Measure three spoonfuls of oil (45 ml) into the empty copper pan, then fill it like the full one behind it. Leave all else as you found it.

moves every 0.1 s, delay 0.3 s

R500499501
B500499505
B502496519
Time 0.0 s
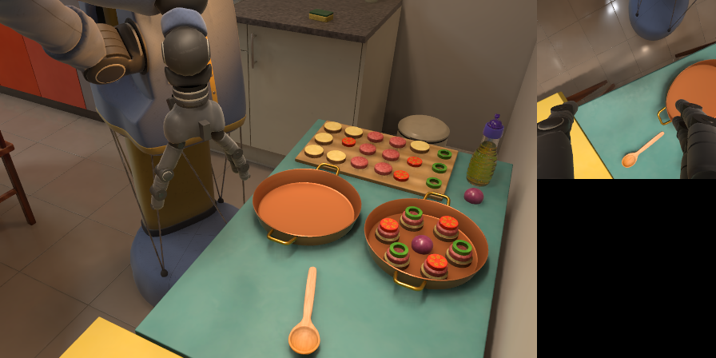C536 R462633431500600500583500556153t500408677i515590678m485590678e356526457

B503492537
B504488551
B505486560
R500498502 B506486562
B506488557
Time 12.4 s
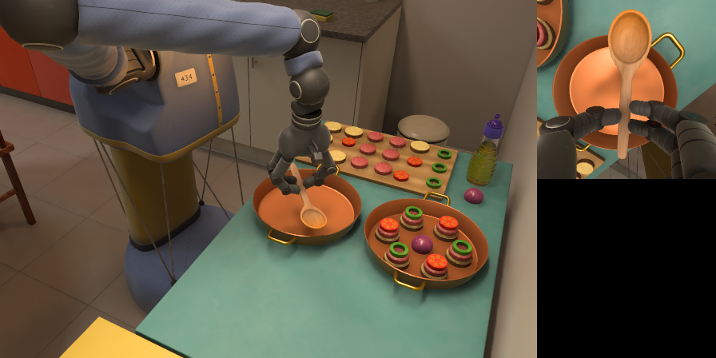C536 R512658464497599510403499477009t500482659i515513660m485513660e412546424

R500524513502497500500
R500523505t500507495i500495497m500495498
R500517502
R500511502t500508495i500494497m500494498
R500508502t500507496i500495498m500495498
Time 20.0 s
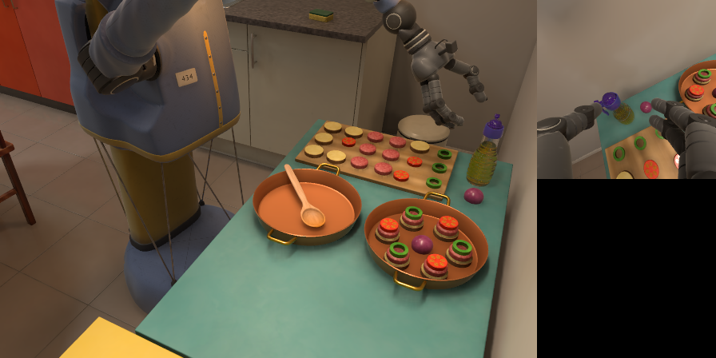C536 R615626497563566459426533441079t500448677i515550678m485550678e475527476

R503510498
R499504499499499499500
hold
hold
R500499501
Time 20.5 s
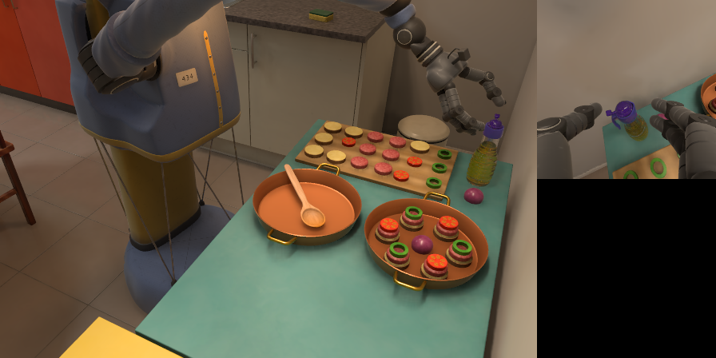C536 R625630498568558455430535438080t500448677i515550678m485550678e485532482

hold
hold
R500502498
R501505496e503504498
R501508496
R501509498
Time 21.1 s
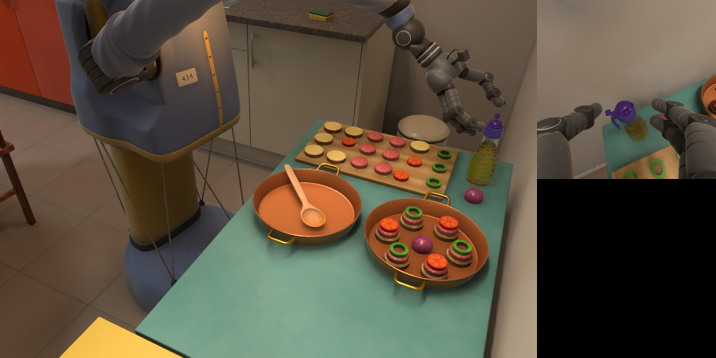C536 R625631497569558455430534437080t500448677i515550678m485550678e485532482

R501509500
R501507502
R500507504
R500505505
R495501507
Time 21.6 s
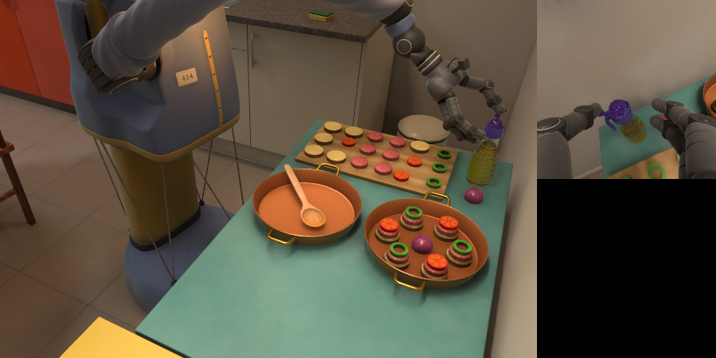C536 R625636496569557455430535437080t500448677i515550678m485550678e486535481

R490499511
R485498515t500502500
R483500518498499501500
R486509515495496503500
R492517510491493506500e507501510
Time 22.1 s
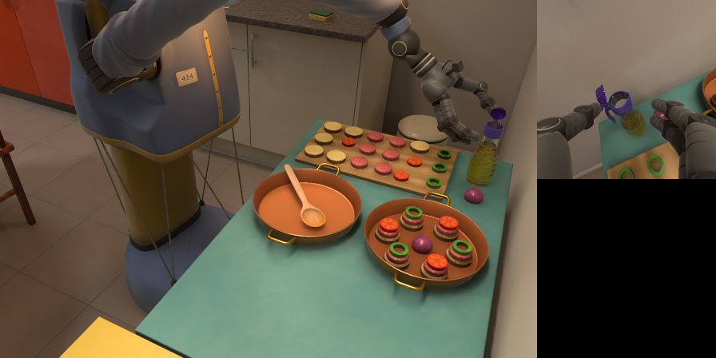C536 R623637499569557456430535437080t500447677i515550678m485550678e487535481

R497524505489491508500e510504511
R499525503488490508500
R499524502488490508500
R499522503489491507500
R499516502492493505500
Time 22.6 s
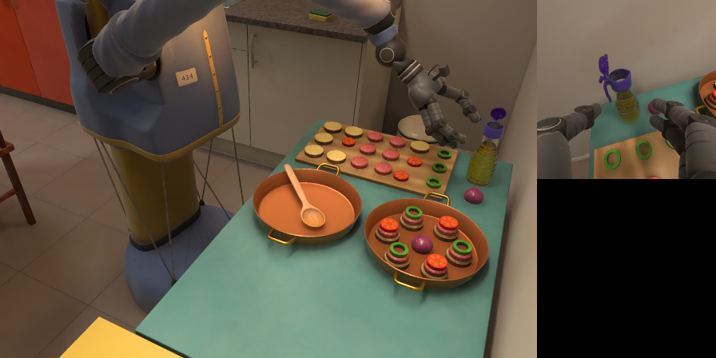C536 R618646504569557455436519426080t500448677i515550678m485550678e488533486

R499509502495496504500
R499503501498498502500
hold
R500499501
hold
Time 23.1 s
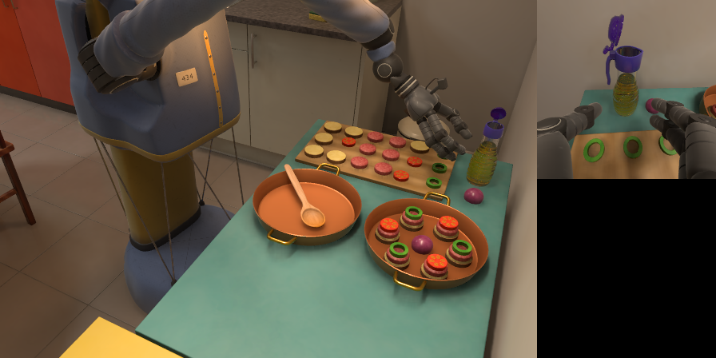C536 R617655505568558455445500416080t500448677i515550678m485550678e493536490

hold
hold
R503501499
R507505496
R512510492499499500500
R516512490
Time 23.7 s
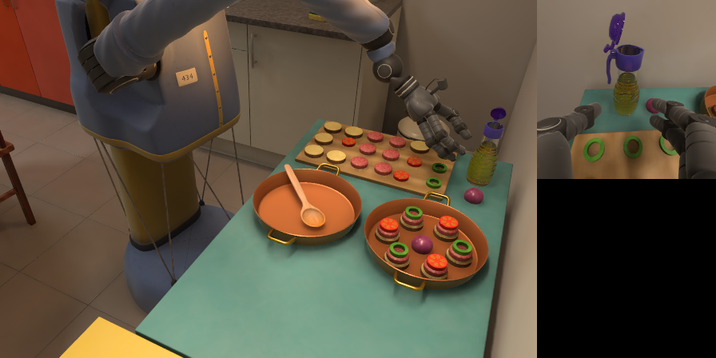C536 R617655505569558456445500416080t500448677i515550678m485550678e493536490

R517512490
R516511491e508522487
R514508491e506526479
R512507491e505522483
R510505494500499499500e504514492
